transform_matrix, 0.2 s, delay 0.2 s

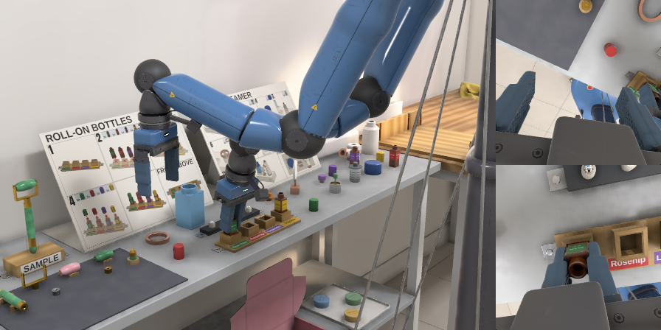R 452 123 53, 24 -7 -97, -28 -96 0, 23. L 522 309 208, 0 0 -100, 0 -100 0, 94. Base. Camera -252 1427 681, 43 -85 -31, -90 -45 -1
right matrix: 0.931 -0.277 0.238 0.452 -0.268 -0.961 -0.070 0.123 0.248 0.001 -0.969 0.053; gripper: 0.023
left matrix: 1.000 0.000 0.001 0.522 0.000 -1.000 0.000 0.309 0.001 0.000 -1.000 0.208; gripper: 0.094
base: 0.000 0.000 0.000

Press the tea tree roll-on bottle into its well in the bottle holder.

right matrix: 0.932 -0.276 0.237 0.452 -0.268 -0.961 -0.068 0.123 0.246 0.000 -0.969 0.040; gripper: 0.000
left matrix: 1.000 0.000 0.000 0.522 0.000 -1.000 0.000 0.309 0.000 0.000 -1.000 0.207
